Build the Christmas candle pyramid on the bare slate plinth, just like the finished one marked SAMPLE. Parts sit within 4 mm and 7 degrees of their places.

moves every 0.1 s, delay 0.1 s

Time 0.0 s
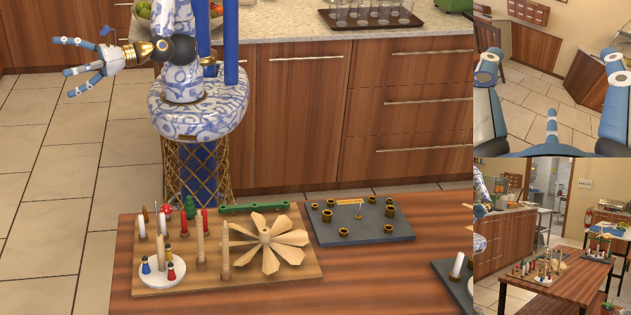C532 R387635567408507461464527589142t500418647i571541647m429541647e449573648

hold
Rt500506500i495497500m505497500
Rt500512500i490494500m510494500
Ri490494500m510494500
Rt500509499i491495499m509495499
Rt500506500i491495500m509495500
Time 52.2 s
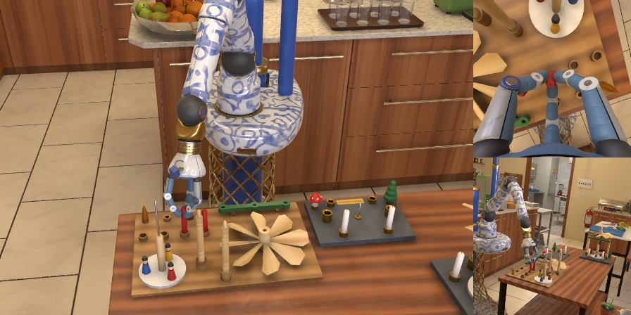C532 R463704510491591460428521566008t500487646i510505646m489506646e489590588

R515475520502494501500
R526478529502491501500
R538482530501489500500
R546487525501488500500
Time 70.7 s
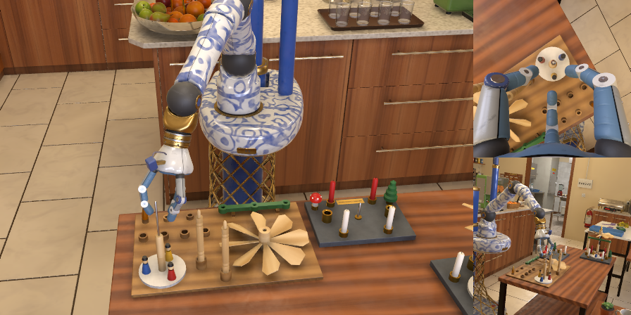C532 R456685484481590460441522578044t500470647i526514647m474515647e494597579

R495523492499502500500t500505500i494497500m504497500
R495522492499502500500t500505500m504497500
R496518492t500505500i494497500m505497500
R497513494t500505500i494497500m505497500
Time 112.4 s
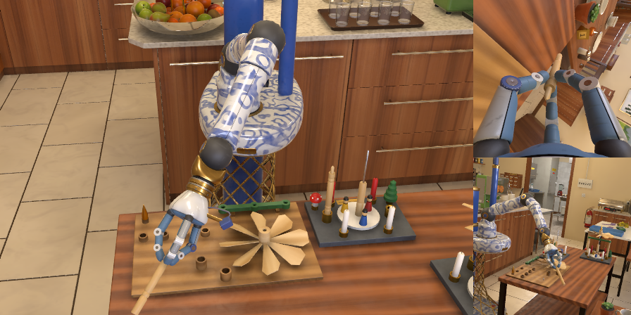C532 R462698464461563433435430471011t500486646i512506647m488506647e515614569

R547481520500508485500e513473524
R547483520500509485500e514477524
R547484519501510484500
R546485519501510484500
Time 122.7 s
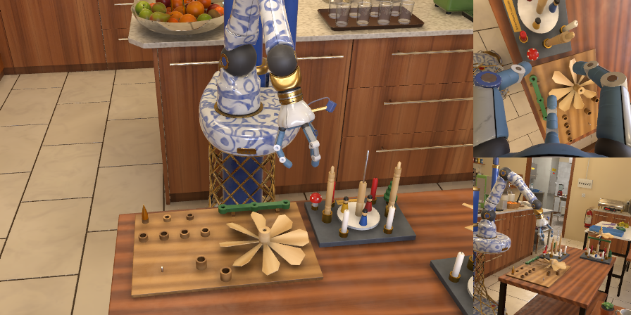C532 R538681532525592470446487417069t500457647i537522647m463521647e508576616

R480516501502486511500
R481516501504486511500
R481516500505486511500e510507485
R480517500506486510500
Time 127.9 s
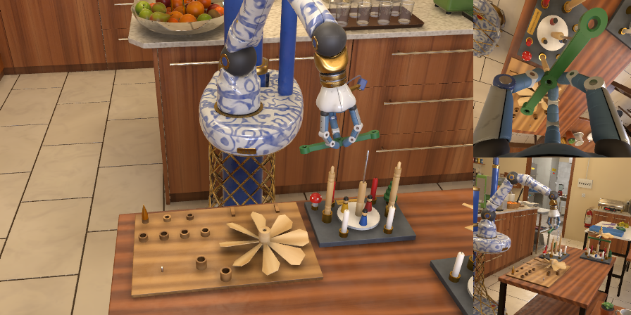C532 R560663526517598493512490401018t500478647i511509644m488509644e518582606

R535496488508500512500m502492498
R535503490506500510500
R526506493503500506500
R515507496i498490497m501492498
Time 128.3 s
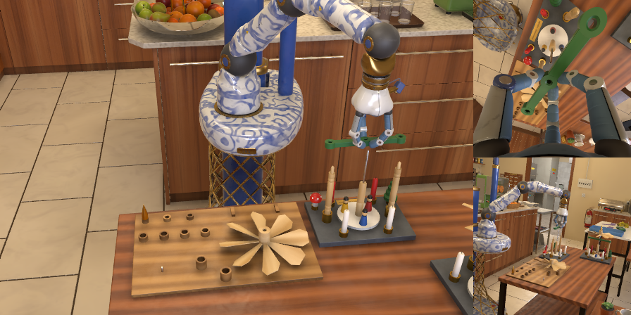C532 R574662522500600504513504401019t500478647i512509644m488509644e533597592

R505504499500500500500i499490497m501493498
R501502500t500513494m500493498
Ri500491498
Rm499493499
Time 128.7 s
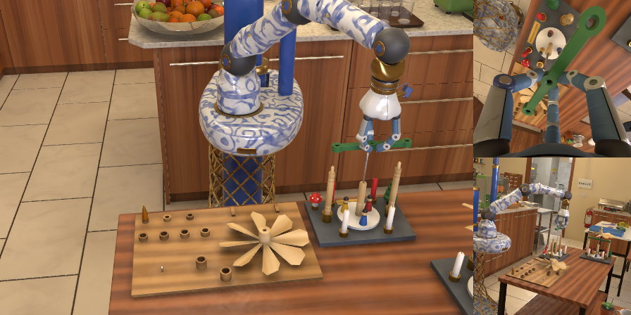C532 R577664522500600505513505401019t500478647i512509644m488509644e536601589

Rt500514494i498490497m501492498
Rt500516493i496489496m502491497
R499500501
R499501503501500500500i497489496
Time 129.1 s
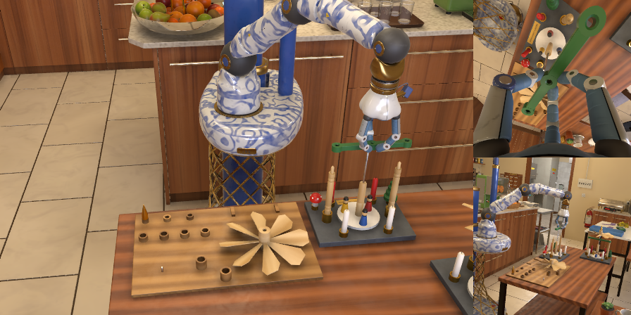C532 R577664522500600505513505401019t500478647i512509644m488509644e536601589

R499503505m502492498
R498504506502499501500
R498505506
R499506503t500515493i498490497m501492498
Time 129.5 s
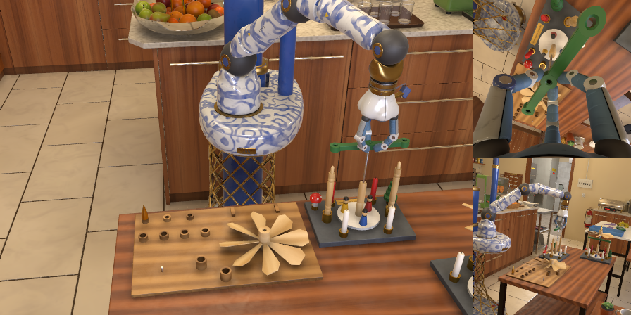C532 R576665524499600507513507401019t500478647i512509644m488509644e536600590

R499507501
R499510501i499491497m500493498
R500513500
R500514500
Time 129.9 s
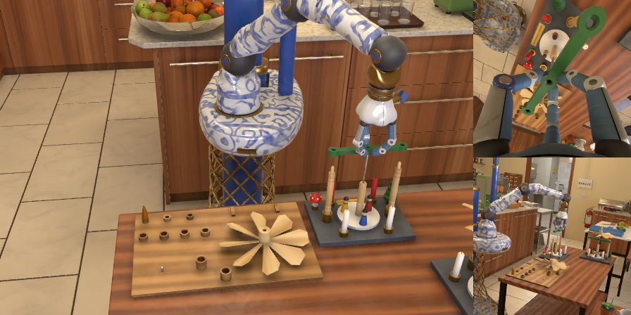C532 R576669524499600507513507401019t500478647i512509644m487509644e536600590

R500514500i498490497m501492498
R500513500t500517492i496489496m503490497
R500513500t500518491i495488495m504490496
R500513500
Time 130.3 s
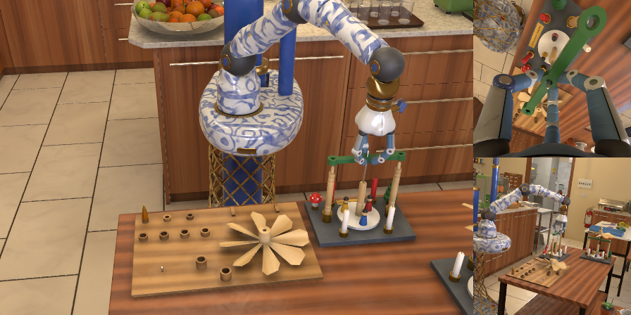C532 R576676524499600507513507401019t500478647i512509644m488509644e536601590

R500513501t500517492i496488496m503490497
R500513500
R499511500
R499507500
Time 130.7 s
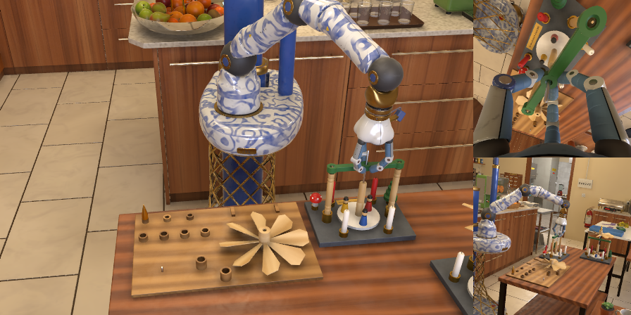C532 R576682524499600507513507401019t500478647i512509644m488509644e537602589

R500503500
Ri497489496m501491497
R500502500
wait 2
R500501500t500509496i498495498m501496499
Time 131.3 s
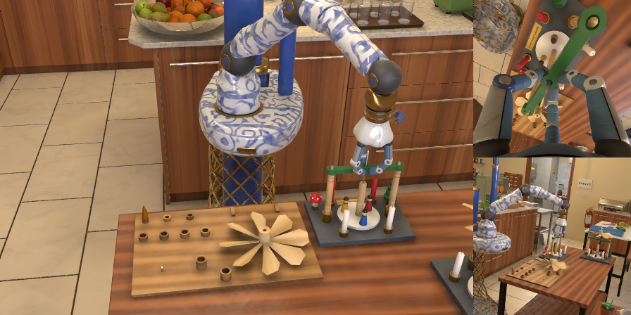C532 R576683524499600507513507401019t500478647i512509644m488509644e537602589

R500500499t500499500i500500501m501500500
Ri501500500m499500500
Rt500499500i502501500m498501500
Rt500499500i502501500m497501500
Rt500498500i503501500m497501500
Rt500492499i512505501m489505501
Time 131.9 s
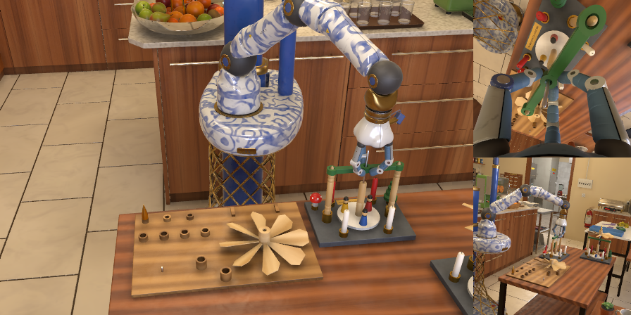C532 R576683524499600507513507401023t500475647i513510644m486510644e537602589

Rt500492499i512505501m489505502
Rt500495500i511505502m490505502
Rt500500501i505502501
R500495500t500498500i505502501m495502501
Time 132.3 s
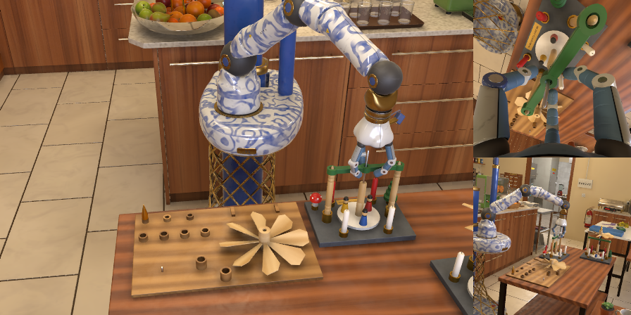C532 R576683524499600507513507401043t500467646i524515645m476515646e537602589

R500489501t500498500m496502501
R499479501
R500471500
R500467499
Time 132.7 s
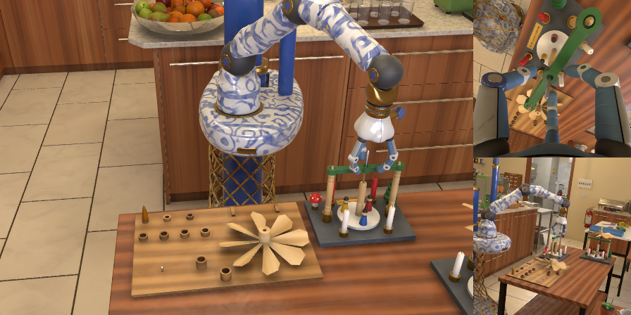C532 R576678524499600507513507401050t500466647i528516646m472517647e537601590

R499468500500501500500
R495474498498505498500
R490482496495511496500
R487489495492514495500
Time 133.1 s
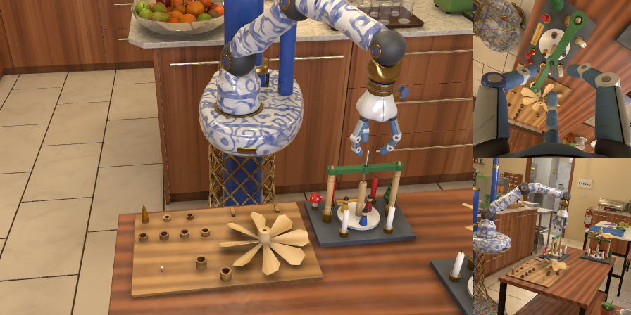C532 R575665524500600505510505401051t500466647i529517646m471517647e534598591

R486495495489513496500
R486499496487512496500
R487500496487512496500
R487501496487513496500
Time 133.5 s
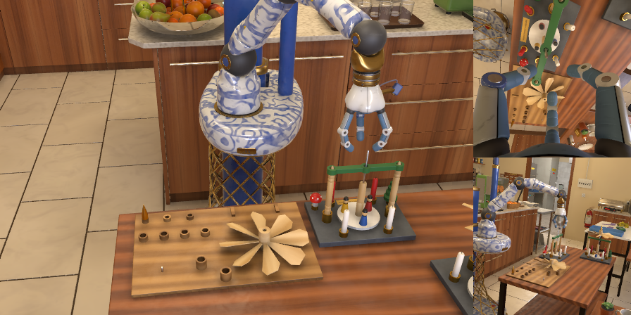C532 R570662521507599490491490401051t500466647i529517646m471517647e529589600

R488504495487513497500
R487505495488513497500
R487505494489514497500
R486505494490515496500
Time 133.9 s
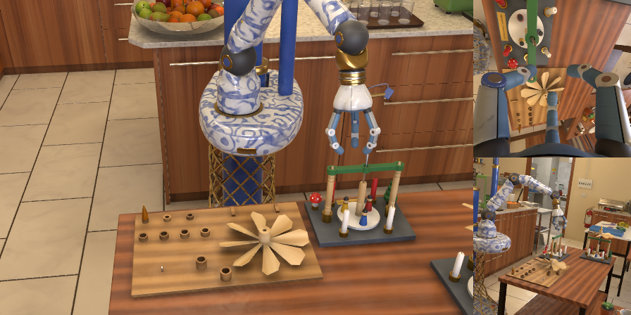C532 R564663518509595470471473408051t500466647i529517646m471517647e525583608

R486506494491515495500e502496512
R485508493493516495500
R485508492495517494500
R484509492497517494500
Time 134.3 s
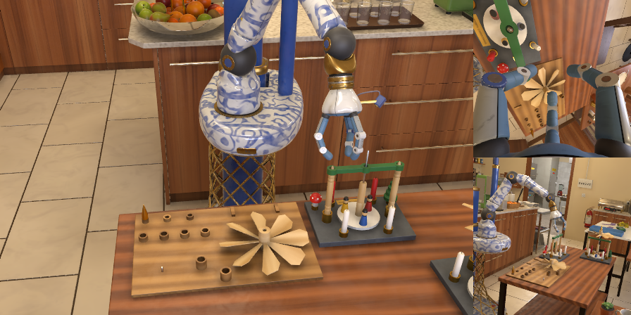C532 R558666515507590456448466422051t500466647i529517646m471517647e525581613

R484509493499517494500
R485509493500517493500
R484510493500517492500
R484510493500516492500
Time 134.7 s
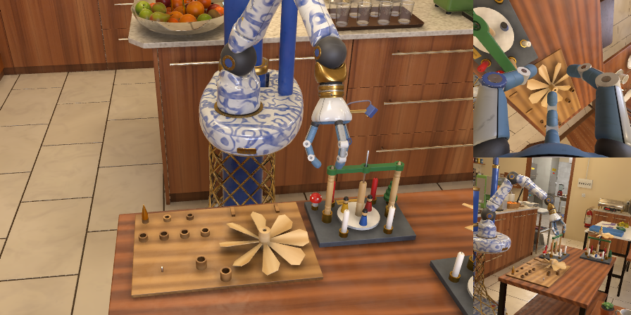C532 R551670511504588453427471439051t500466647i529517646m471517647e526582612

R484511494500516493500
R484511494500516493500
R484512495501516492500
R483512495501517492500
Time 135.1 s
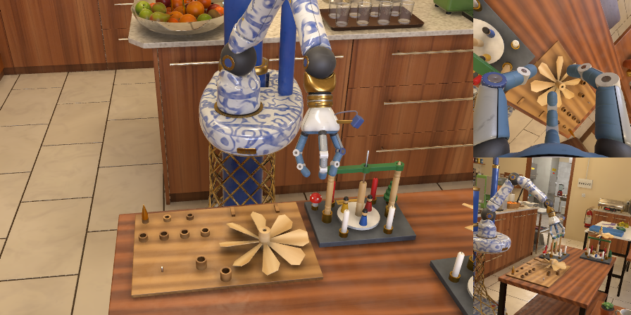C532 R544675508503588453411480459051t500466647i529517646m471517647e527584610

R483513495501517492500
R484513496501516492500
R483513496502516492500
R483514496503516493500
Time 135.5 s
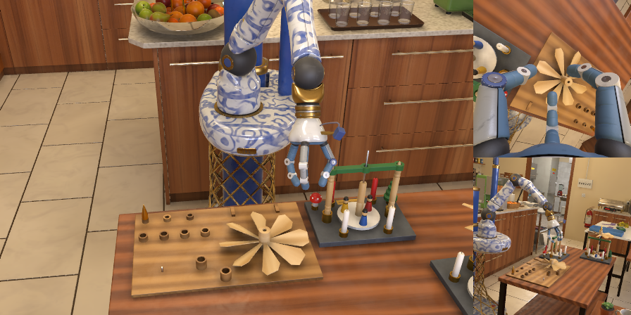C532 R537681506502589454402493482051t500466647i529517646m471517647e527585606

R482515495503516493500
R481515495503516493500
R481516495503517493500
R480516495503517493500
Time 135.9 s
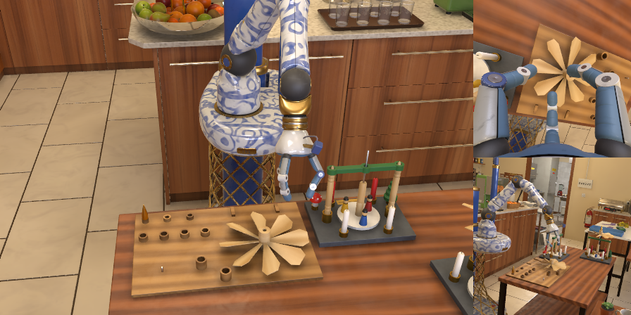C532 R529687504501591458400504507051t500466647i529517646m471517647e527588600

R478518495502516493500
R476519494500516493500
R475520493499515493500
R478516494499511495500
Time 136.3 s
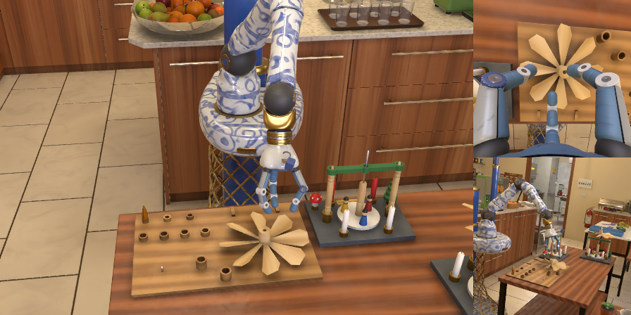C532 R520695501501592461406515532051t500466647i529517646m471517647e525592593

R484511496499507497500
R492505498499504498500
hold
hold
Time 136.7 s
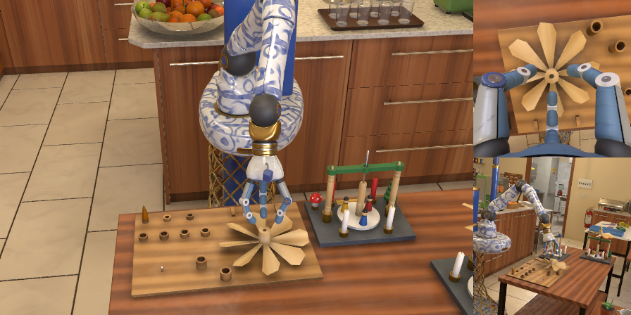C532 R513700499501591459412520543051t500466647i529517646m471517647e522594589

hold
R501506501t500505500i497498500m504497500
R501514501i496498500
R501519501t500505500m505497500
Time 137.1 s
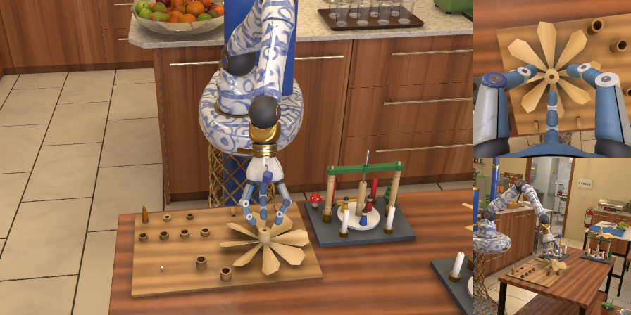C532 R513702499501591459412521543048t500468647i528516646m472516647e522594589

R501521501t500505500i496498500m505497500
R500520501t500505500i496498500m505497500
R499516500499500501500t500505500i496498500m505497500
R500509500t500505500i496498500m505497500
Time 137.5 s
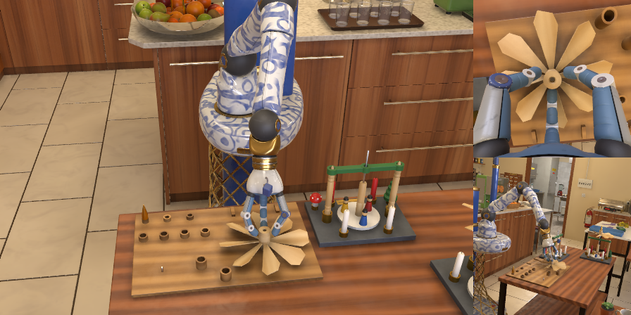C532 R513711500501591459412520543036t500474647i523514646m478513647e521597584

Rt500505500i496498500m505497500
Rt500505500i496498500m505497500
Rt500505500i496498500m505497500
Rt500500499i496497500m501500499
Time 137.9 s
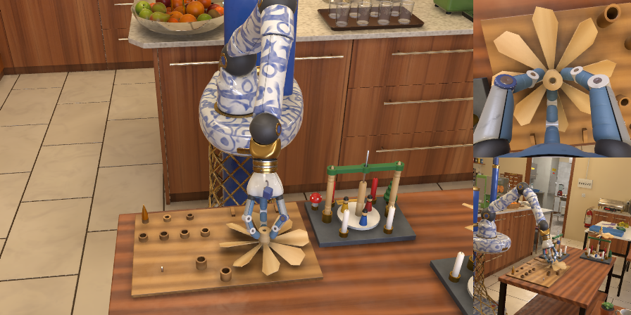C532 R513713500501591458412520543026t500479647i519512647m482510647e521598583

Rt500504498i497498498m506497497
R500499500t500510496i490494495m513492493
R500494500t500512495i487493493m516491492
R500487500
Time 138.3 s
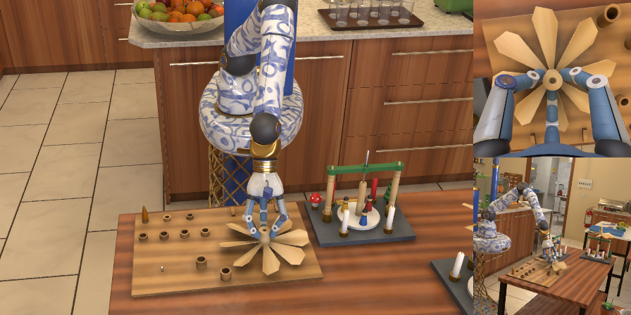C532 R513712500501591459412520543023t500481646i518511646m484510647e521598583

R500480500i488492494m514491493
R501475500500499500500m513492493
R503466502500497500500
R507458504500494500500t500511495i486492493m513492493
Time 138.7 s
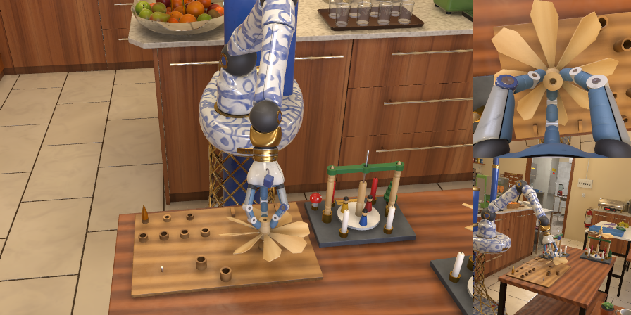C532 R514703500501591458411520542022t500481646i518511646m485509646e522595587

R511452506500491501500t500512495i484491492m515491492
R515449508499489501500t500514493i483489490m517490490
R518449510497487501500i482489490m518490490
R521451511497486500500
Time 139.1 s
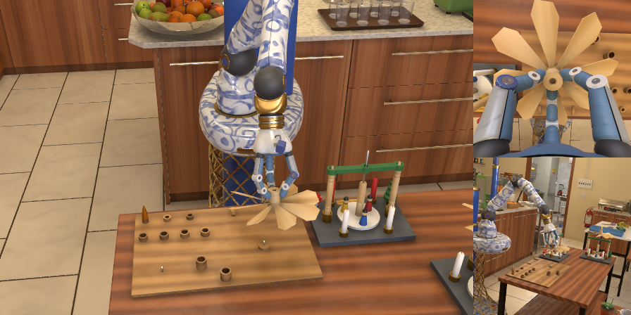C532 R519682503506590457406520528022t500481646i518511646m485509646e520586599

R527455513498484500500
R533460515499483500500
R540467516500483500500
R545475517501483500500
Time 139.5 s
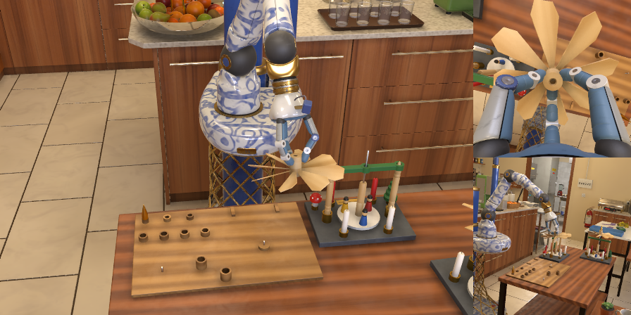C532 R532663509516589457402520504021t500482646i518511646m485509646e515579611

R549481518503483501500
R550484519504484502500
R551489518505486502500
R551494518506487503500
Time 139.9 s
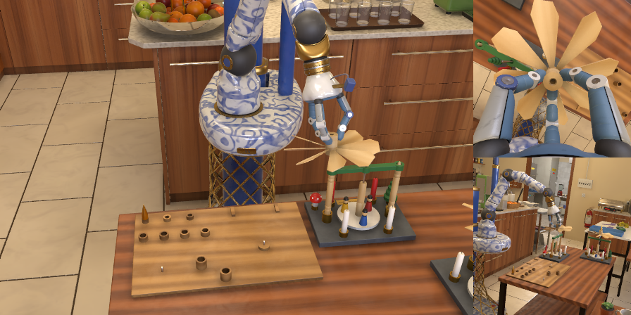C532 R556654519524592467404517479021t500482646i518511646m485509646e518578615

R547500516505489503500
R542504514503492502500
R529505511502495500500
R517504507501497500500
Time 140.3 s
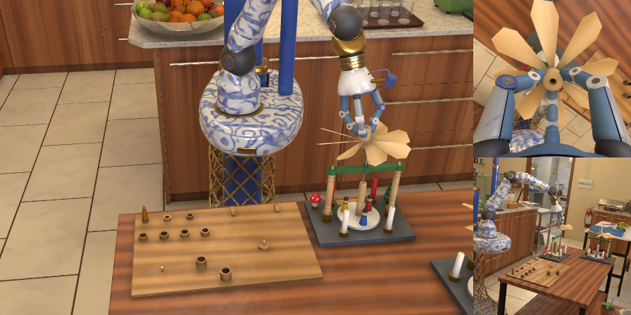C532 R574656526524594476406515468021t500482646i518511646m485509646e524581613

R507502503t500512495i485490491m515492492
R502501501t500510496i488491493m512494494
hold
hold
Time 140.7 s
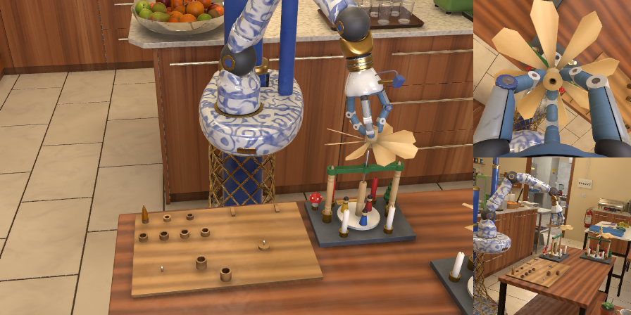C532 R576656527524594476407515467022t500481646i518510646m485509646e525581613

R499501500502501500500
R499504500504503500500
R499506499504503500500
R499508499503502500500
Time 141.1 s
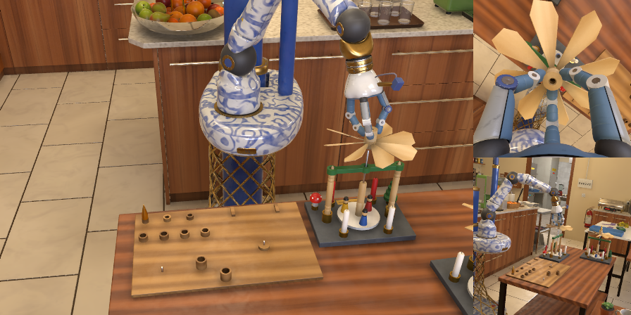C532 R575658527523595479406516470022t500481646i518510646m485509646e526582612

R500510499
R500511500
R500512501
R499512500
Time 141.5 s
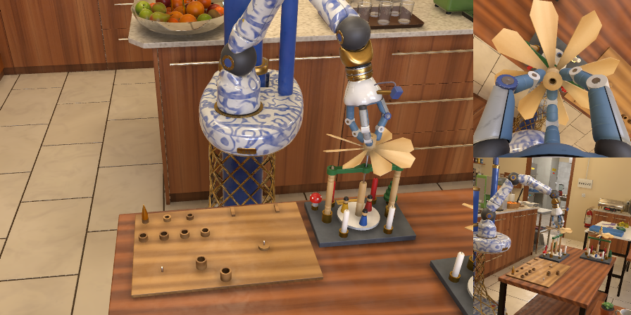C532 R575662526523595480406517471022t500481646i518510646m485509646e527583611

R499509500
R500504500
Rt500511495i486492493m512493494
Rt500513494i484491491m514492493
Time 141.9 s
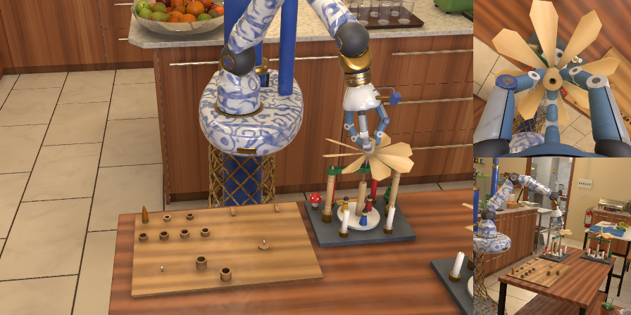C532 R575665527523595480406517471022t500481646i518510646m485509646e528583610

Rt501514493i482490490m515491491
Rt501515493i482489490m516490491
Rt500511495i486491493m513493494
Rt500504499i495497498m504498498
R500500500t500499500i501500500m499500500
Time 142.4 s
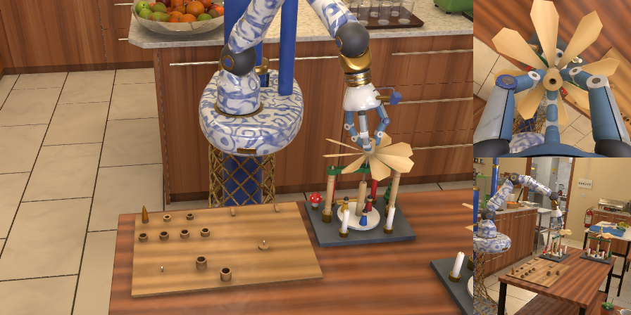C532 R575665526523595480406517471021t500481646i518510646m485509646e528584610

Rt500498500i501501500m499501500
Rt500498500i501501500m498501500
Rt500498500i502501500m498501500
Rt500494500i505503500m493504500
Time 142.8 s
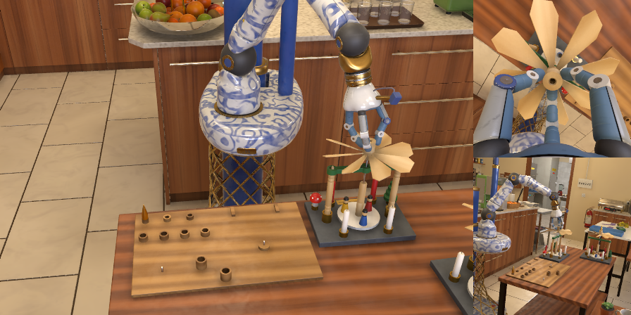C532 R575665527523595480406517471026t500479647i520511646m483510646e528584610

Ri506503500
Ri504502500
Ri501500500
hold
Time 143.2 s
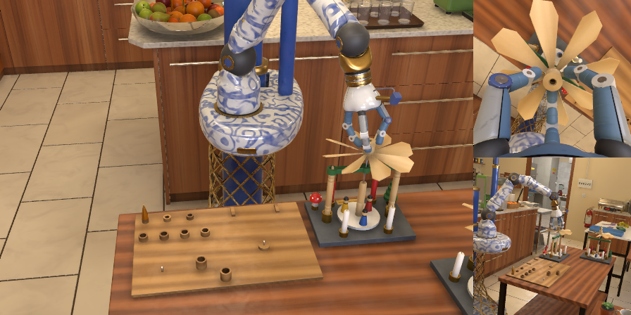C532 R575665527523595480406517471038t500473647i525514646m477513646e528584610

hold
hold
hold
hold
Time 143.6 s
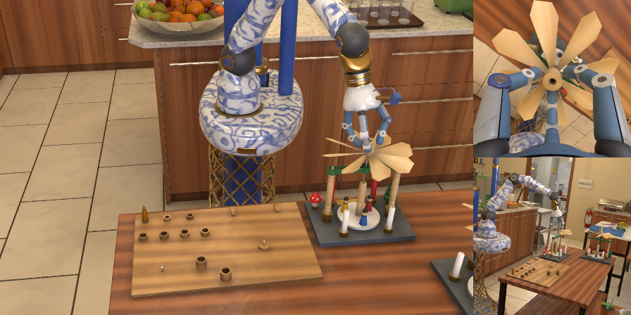C532 R575665526523595480406517471039t500473647i524513646m476513646e528584610

hold
hold
hold
hold
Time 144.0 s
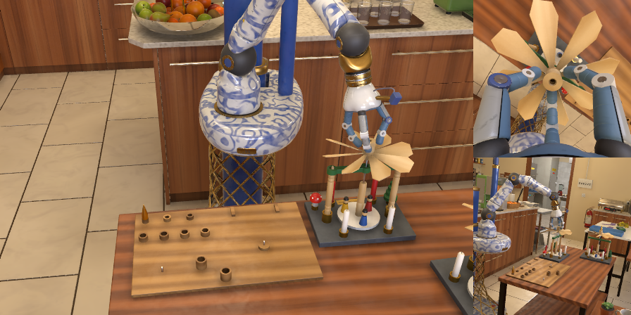C532 R575665526523595480406517471039t500473647i524513646m476513646e528584610

hold
R500493500t500496500i503502500m497502500
R499486500
R496478500500501499500
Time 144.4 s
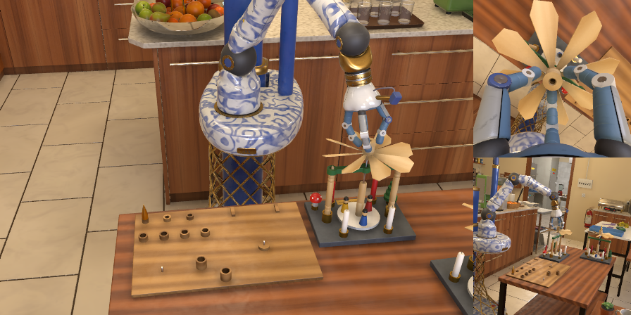C532 R575664526523595480406517471039t500472647i525514646m476514646e527583610

R491475500501503499500
R477481500501505499500
R464490500501508499500
R453500501500511497500
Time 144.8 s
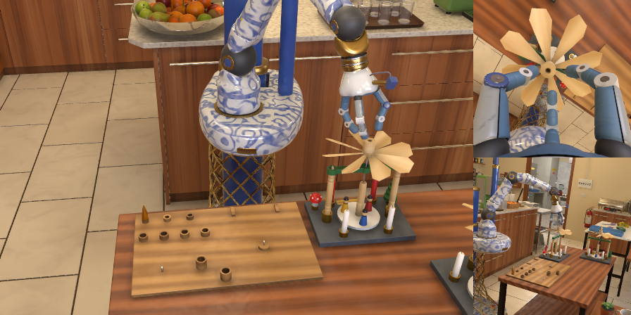C532 R570655526523595480405518475046t500469647i527515646m474515647e523581612

R446508501499512496500
R445513501498513496500
R446516500498514496500
R446518500498514496500
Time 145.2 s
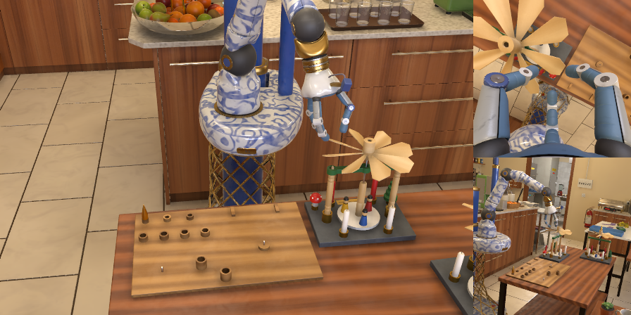C532 R548657526525593474403524492046t500469647i527515646m473515647e513576618

R446519500498515497500
R447520500499516498500
R448521500500516499500
R449521500500516500500e499501496
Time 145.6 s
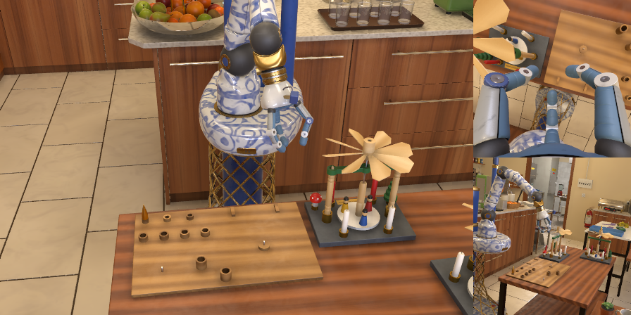C532 R522667525523591466406530516046t500469647i527515646m473515647e505575620

R448521500500517501500
R449521500500517502500
R448521499500517502500
R448521499501517502500
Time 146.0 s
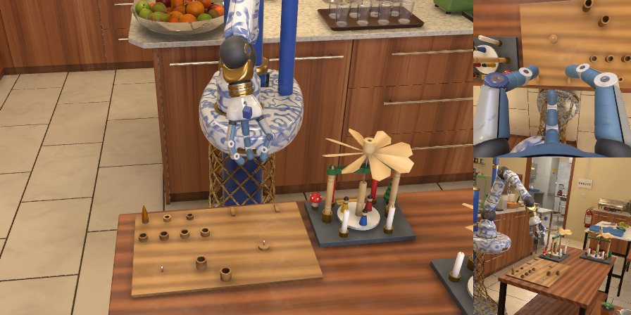C532 R502675525514591462412529536046t500469647i527515646m473515647e505575617

R449521499503516503500
R449521499506516503500
R448521498509515503500
R448521498510514502500
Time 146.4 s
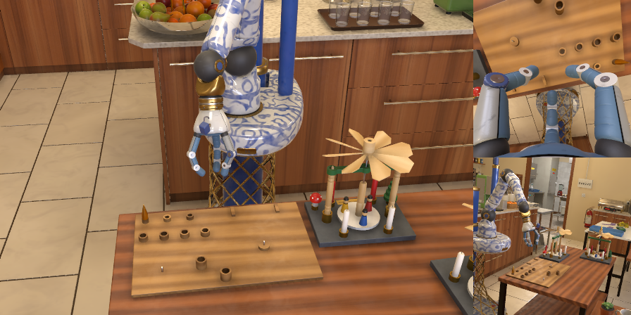C532 R479685524502593464422524558046t500469647i527515646m473515647e506579607

R448521498510514501500
R448521498510513500500
R449521498509511500500
R453520499507509500500
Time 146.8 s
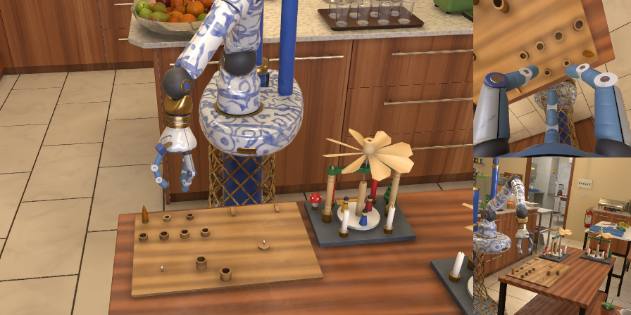C532 R456694523496598480436513576046t500469647i527515646m473515647e503589589

R460518500504507500500
R471513500502505500500
R483508500
R493504500
